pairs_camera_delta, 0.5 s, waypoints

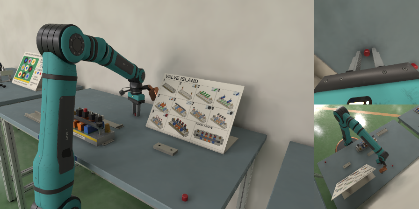R -123 51 1293, -3 95 31, -61 -26 75, 32. Camera 469, 4 -95 -31

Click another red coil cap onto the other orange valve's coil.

position x=-2 y=-9 z=-4 grip=-24
